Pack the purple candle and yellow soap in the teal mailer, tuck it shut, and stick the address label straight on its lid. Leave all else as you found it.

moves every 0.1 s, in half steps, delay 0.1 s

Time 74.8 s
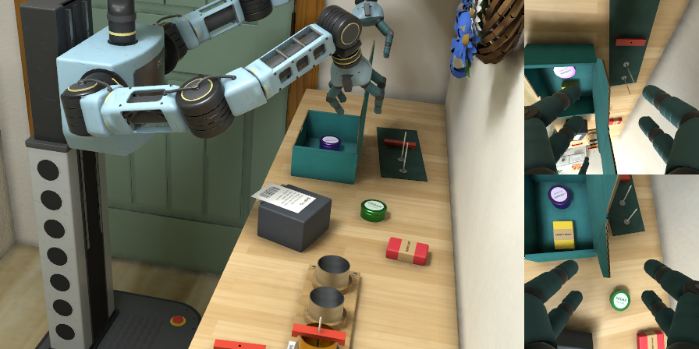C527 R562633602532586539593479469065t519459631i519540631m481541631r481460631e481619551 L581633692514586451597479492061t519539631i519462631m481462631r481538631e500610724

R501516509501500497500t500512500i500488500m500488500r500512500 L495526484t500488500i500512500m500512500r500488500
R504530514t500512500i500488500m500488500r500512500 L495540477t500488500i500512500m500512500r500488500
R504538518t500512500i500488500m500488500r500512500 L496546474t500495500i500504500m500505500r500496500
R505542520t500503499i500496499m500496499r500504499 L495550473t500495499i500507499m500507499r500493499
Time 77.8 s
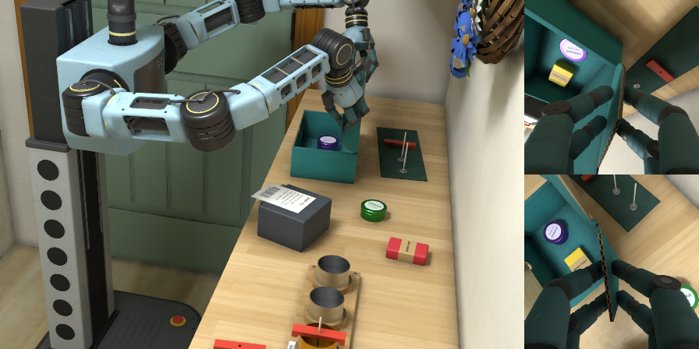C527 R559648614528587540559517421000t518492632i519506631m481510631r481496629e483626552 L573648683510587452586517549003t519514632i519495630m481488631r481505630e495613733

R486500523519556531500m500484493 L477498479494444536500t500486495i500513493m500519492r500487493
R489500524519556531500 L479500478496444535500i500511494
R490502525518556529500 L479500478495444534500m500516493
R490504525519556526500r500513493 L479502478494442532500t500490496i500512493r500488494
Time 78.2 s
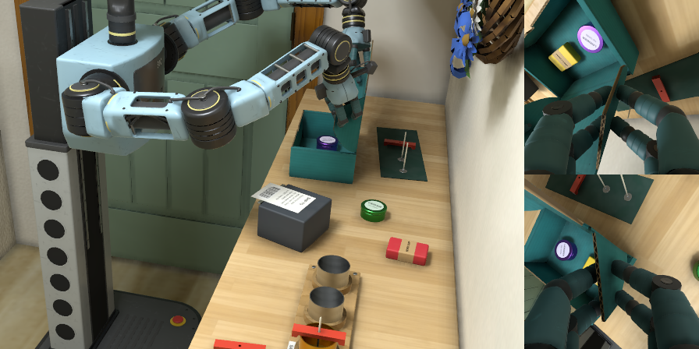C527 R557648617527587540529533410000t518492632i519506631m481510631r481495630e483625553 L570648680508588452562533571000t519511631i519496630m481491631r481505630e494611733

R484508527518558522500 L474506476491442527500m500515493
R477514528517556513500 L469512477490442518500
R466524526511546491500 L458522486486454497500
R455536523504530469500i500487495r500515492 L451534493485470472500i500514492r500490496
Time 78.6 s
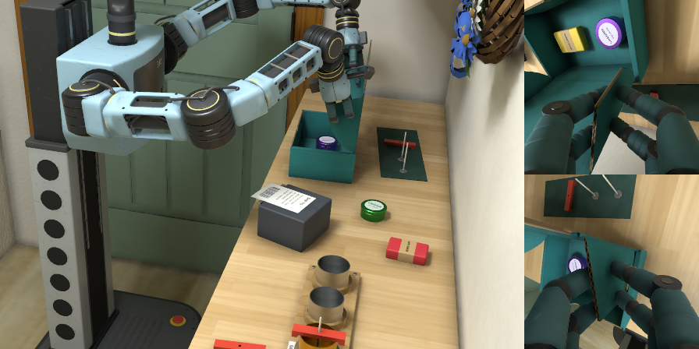C527 R555648621535585539499542409000t518492632i519505629m481510631r481494631e482626550 L566649678516586451534542584000t519511631i519495630m481490631r481504628e490612739

R449546520496516453500 L445544499484486456500
R450554517492504446500i500490496m500485493r500515491 L446552501485496446500
R455560514490500443500 L452558499485500441500i500515491m500517492r500493499
R461562513490496443500 L458562498486502440500
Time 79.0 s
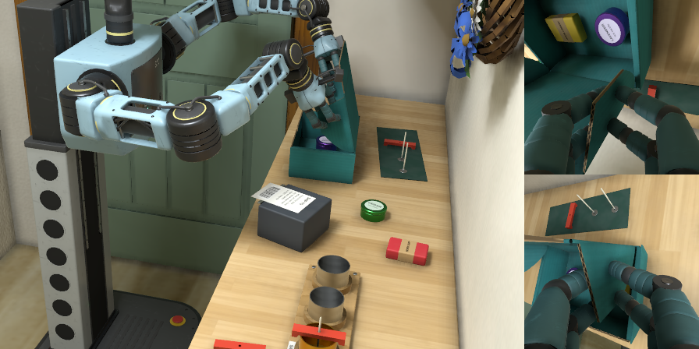C527 R547655623565570531505537407000t518491632i519503628m481510631r481494631e477629540 L558655679546570445541538583000t518510631i519494630m481489631r481502626e475623753

R468562513489496445500t501514493i500492498r500516490 L466562498488504444500m500518492r500495500
R474560511489496452500 L473560498490504450500t500491496i500514493r500492497
R481550512491496463500t500514494i500487495m500484493r500514493 L480552498493504462500
R489538509493496474500 L489542497495504473500i500516492
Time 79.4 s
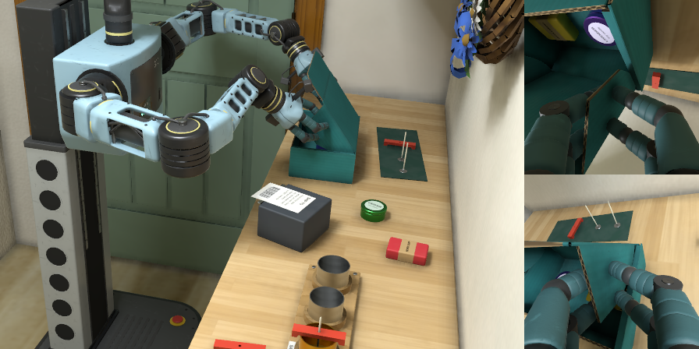C527 R543661624580553528514530406000t519491632i519504628m481509631r481494631e474635536 L554660679562553442550531581000t519507629i519491631m481489631r481502626e461636759

R495526508496496486500 L495530496499504484500i500517491
Lt500494497r500492498
Rm500486493r500516491
hold
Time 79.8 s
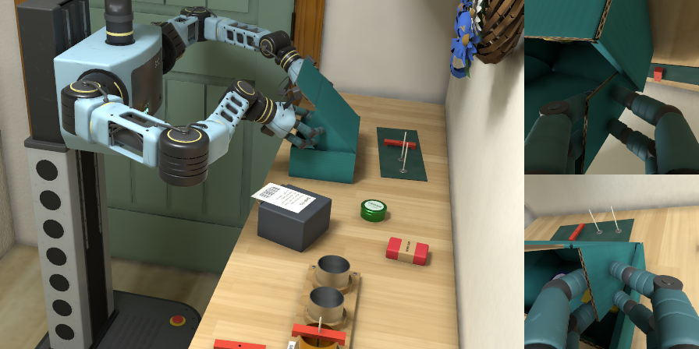C527 R542663624584546528516528405000t518491632i519504628m481508631r481493632e474638536 L553663679566546441553528580000t518507629i519491631m481489631r481502626e458639760

L502512496502502503500
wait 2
R503506505t500510495i500490496m500490495r500513493
R500506504t500504499i500497499m500497499r500504498
R496504505t500499500i500501500m500501500r500499500
R489502502t500497500i500503500m500503500r500497500
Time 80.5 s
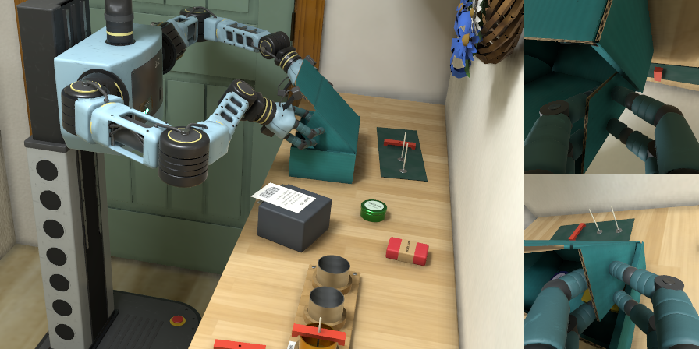C527 R542663624584547528517528405000t518491632i519505628m481509631r481492632e474638536 L553663680566546441553528580000t518507629i519492631m481489631r481502626e458640760

R474498500t500495500i500504501m500505500r500495500
R453490496t500484499i500519502m500517500r500482499
R432478497495496503500t500485499i500524501m500520499 Li500518490r500493498
R418464501491492508500t500490499i500517501m500512499r500488499
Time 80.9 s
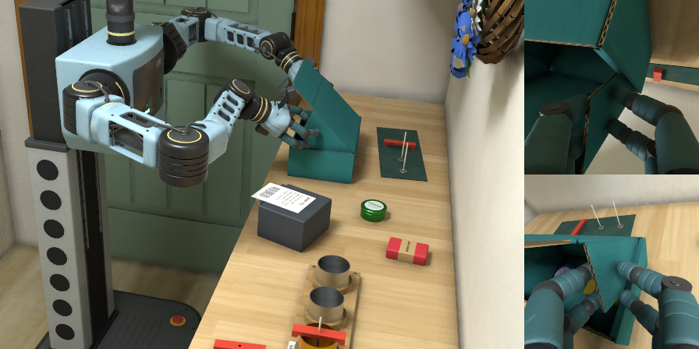C527 R536662625583548529517527405028t518477631i519521630m481523631r481478632e473637534 L554663680566546440553528580000t518507629i519492631m481489631r481502626e458639760

R406444516479484520500i500505501m500503500
R398424533469474529500r500499500
R395406551456466535500
R405398566448464534500
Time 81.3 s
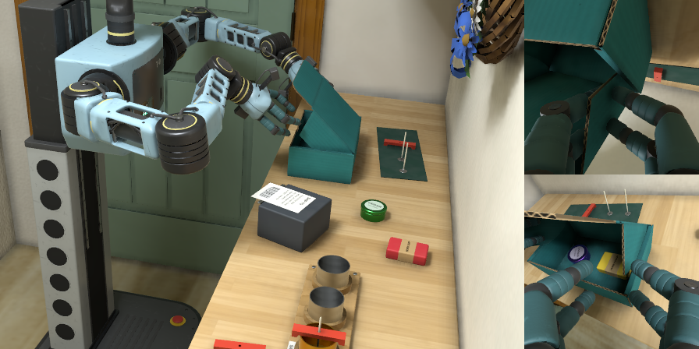C527 R521652629573562530524517405036t518474631i519526631m481527631r481474631e474627537 L554663679566546440553528580000t518507629i519492631m481489631r481502626e458639760

R445396589444466523500
R487404607441472508500
R525418612446478493500
R541434604454484486500
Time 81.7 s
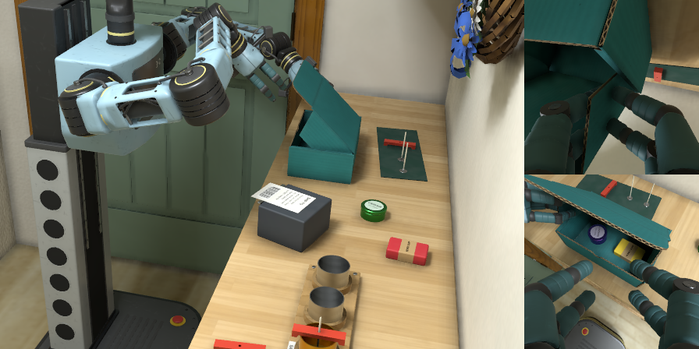C527 R516638643563575519539491408036t518474631i519526631m481526631r481474631e480610557 L554663679566546440553528580000t518507629i519492631m481489631r481502626e458639760

R543452580464488484500
R535466556475492487500
R523480533486494490500
Lt500495498r500493499
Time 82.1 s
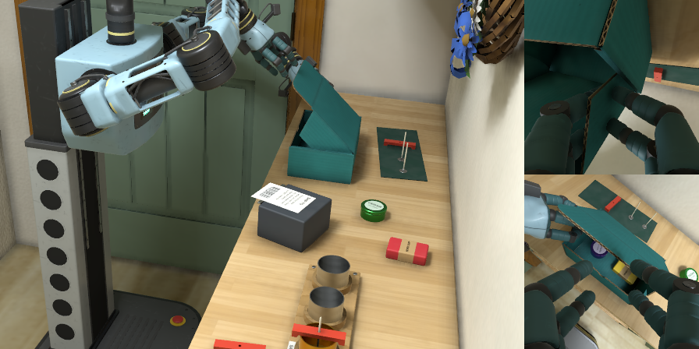C527 R523631655567573510542473414036t518474631i519526631m481526631r481474631e480603573 L554663679566546440553528580000t518507629i519492631m481489631r481502626e458639760

hold
hold
hold
hold
hold
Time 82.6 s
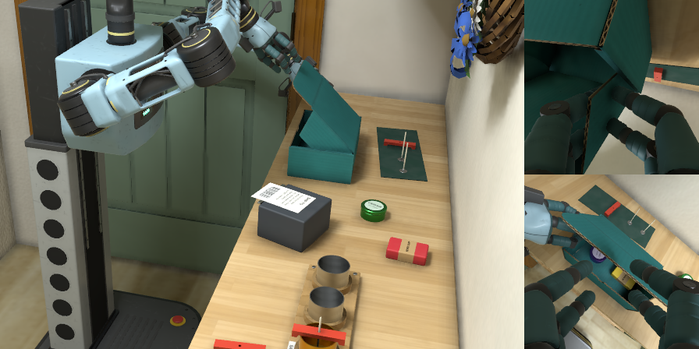C527 R523631655568572510543472414036t518474631i519526631m481526631r481474631e480603574 L553663679566546440553528580000t518507630i519492631m481489631r481502627e458639760

hold
R501500497
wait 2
R503510501500502500500
R507522500500504500500 Lm500519491
R511534503500506500500
R513542501500508500500
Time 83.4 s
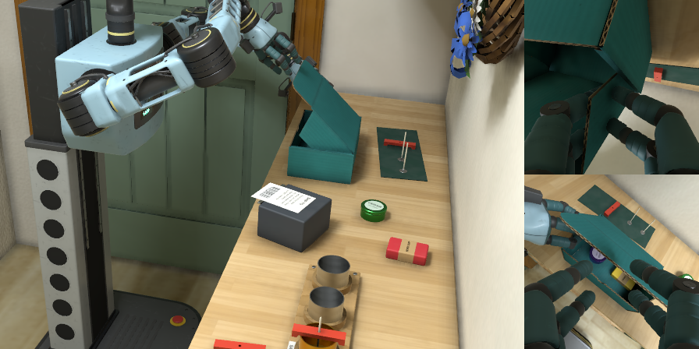C527 R524633655569572509541472413036t518474631i519526631m481526631r481474631e481604574 L553663679566546440553528580000t518507630i519492631m481489631r481502627e458639760

R511548503503508501500
R507550500504506500500
R497552502507508500500 Li500519489
R488554503510512501500
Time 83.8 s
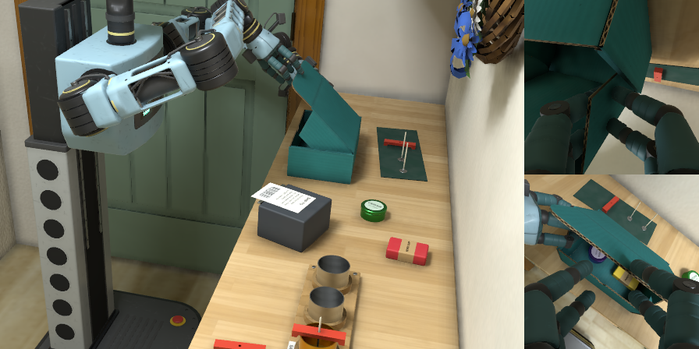C527 R526641656569572507537473411036t518474631i519526631m481526631r481474631e482606575 L553663679566546440553528580000t518507630i519492631m481489631r481502627e458639760

R483556503511512503500
R486554504513512501500
R490548504514514503500
R497538502517516504500
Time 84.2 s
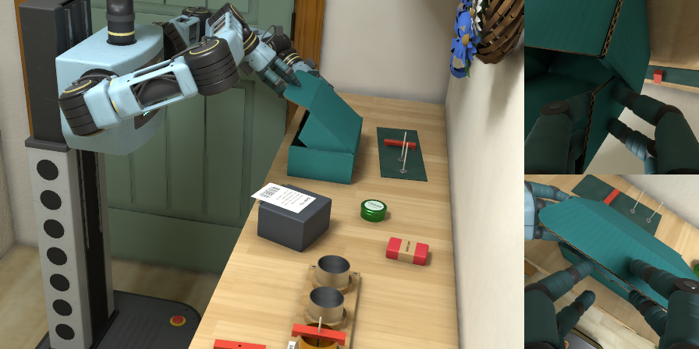C527 R524648657569572507532478408036t518474631i519526631m481525631r481474631e483609576 L554664679565547440553528580000t518507630i519492631m481489631r481502627e458639760

R500528500515516505500
R503520498515514505500m500503500
Rt501502500
R502510496505504504500i500498500
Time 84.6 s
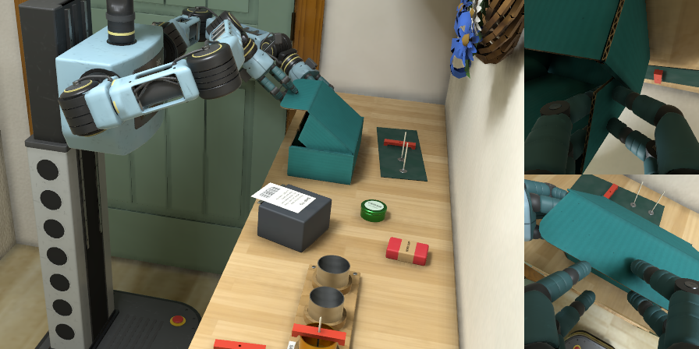C527 R524651657570571507526485405039t517472631i519527631m481525631r481474631e484611577 L554664679565546440554527580000t518507630i519492631m481489631r481502627e458639760

R503502493495494503500t502504499i500495499m500496499r500505499
R505490492487486501500t501508498i500489498m500489497r500511497 Lt501495498
R506478491487486501500t501512497i500484496m500483495r500516495
R507470493491490501500i500484496m500487496
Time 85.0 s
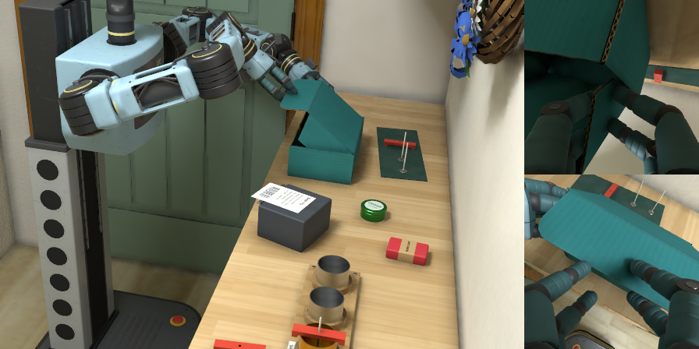C527 R524650657569572507530481406035t518473631i519525630m481520629r481481630e484610576 L554664679565546440554528580000t519508630i519492631m481489631r481502627e458639760

R506474494t500508498i500491498m500496499r500504499 Lr499492497
Rt500504500i500499501m500505502r500496502
Rt500501501i500504502m500508503r500492503
Rt500502501i500503502m500503502r500496502
